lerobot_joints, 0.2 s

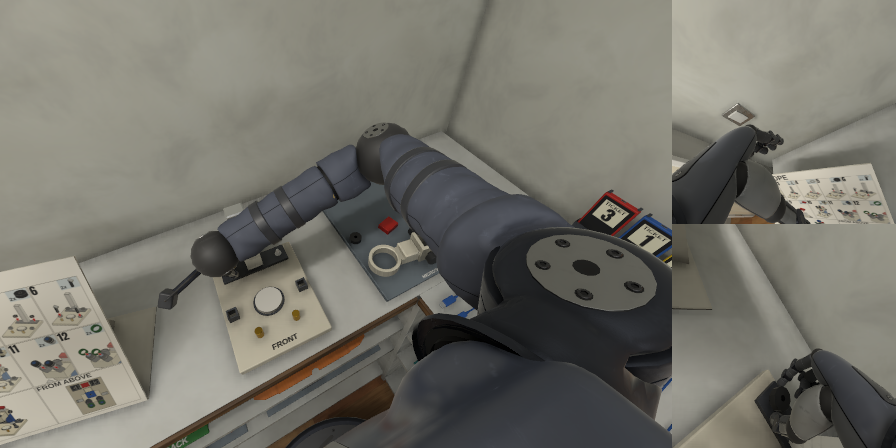R joints 73 28 -104 100 30 -74 79, 545 -92 49, 2 -21 -98, 99 12 0, 20, tips 11 23 124, 21 71 126, 7 45 70, -10 41 63, -22 40 56. L joints 103 47 -70 104 75 -96 54, 550 200 443, 0 0 -100, -100 0 0, 96, tips 15 12 123, 21 -106 124, 4 -106 125, -13 -107 122, -28 -104 102. Torso joints 738. Base. Head -40 50. Camera 109 -49 644, 49 -41 -77, -64 -76 0
{"right_j1.pos": 73.0, "right_j2.pos": 27.5, "right_j3.pos": -103.9, "right_j4.pos": 100.1, "right_j5.pos": 30.1, "right_j6.pos": -73.9, "right_j7.pos": 79.1, "right_grip.pos": 21, "right_thumb_x.pos": 11.3, "right_thumb_y.pos": 23.2, "right_thumb_z.pos": 124.3, "right_index_x.pos": 20.8, "right_index_y.pos": 71.1, "right_index_z.pos": 126.2, "right_middle_x.pos": 6.7, "right_middle_y.pos": 44.6, "right_middle_z.pos": 69.5, "right_ring_x.pos": -9.9, "right_ring_y.pos": 40.7, "right_ring_z.pos": 62.6, "right_little_x.pos": -22.0, "right_little_y.pos": 40.3, "right_little_z.pos": 56.3, "left_j1.pos": 103.2, "left_j2.pos": 46.8, "left_j3.pos": -70.4, "left_j4.pos": 104.0, "left_j5.pos": 74.8, "left_j6.pos": -95.5, "left_j7.pos": 53.7, "left_grip.pos": 100, "left_thumb_x.pos": 15.1, "left_thumb_y.pos": 12.0, "left_thumb_z.pos": 123.1, "left_index_x.pos": 21.1, "left_index_y.pos": -105.7, "left_index_z.pos": 124.2, "left_middle_x.pos": 4.0, "left_middle_y.pos": -106.2, "left_middle_z.pos": 125.3, "left_ring_x.pos": -12.5, "left_ring_y.pos": -106.9, "left_ring_z.pos": 121.6, "left_little_x.pos": -28.1, "left_little_y.pos": -104.4, "left_little_z.pos": 102.2, "t1.pos": 737.9, "forward.pos": 0.0, "left.pos": 0.0, "turn_left.pos": 0.0, "pan.pos": -40.1, "tilt.pos": 50.4}

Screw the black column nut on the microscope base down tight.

{"right_j1.pos": 73.0, "right_j2.pos": 27.5, "right_j3.pos": -103.9, "right_j4.pos": 100.2, "right_j5.pos": 30.0, "right_j6.pos": -73.9, "right_j7.pos": 79.1, "right_grip.pos": 8, "right_thumb_x.pos": -3.7, "right_thumb_y.pos": 32.2, "right_thumb_z.pos": 124.3, "right_index_x.pos": 34.8, "right_index_y.pos": 63.1, "right_index_z.pos": 126.2, "right_middle_x.pos": 6.7, "right_middle_y.pos": 44.6, "right_middle_z.pos": 69.6, "right_ring_x.pos": -9.9, "right_ring_y.pos": 40.8, "right_ring_z.pos": 62.7, "right_little_x.pos": -21.8, "right_little_y.pos": 40.2, "right_little_z.pos": 56.4, "left_j1.pos": 103.2, "left_j2.pos": 46.8, "left_j3.pos": -70.4, "left_j4.pos": 104.0, "left_j5.pos": 74.8, "left_j6.pos": -95.5, "left_j7.pos": 53.7, "left_grip.pos": 100, "left_thumb_x.pos": 15.1, "left_thumb_y.pos": 12.0, "left_thumb_z.pos": 123.1, "left_index_x.pos": 21.1, "left_index_y.pos": -105.7, "left_index_z.pos": 124.2, "left_middle_x.pos": 4.0, "left_middle_y.pos": -106.2, "left_middle_z.pos": 125.3, "left_ring_x.pos": -12.5, "left_ring_y.pos": -106.9, "left_ring_z.pos": 121.6, "left_little_x.pos": -28.1, "left_little_y.pos": -104.4, "left_little_z.pos": 102.2, "t1.pos": 737.9, "forward.pos": 0.0, "left.pos": 0.0, "turn_left.pos": 0.0, "pan.pos": -40.1, "tilt.pos": 50.2}
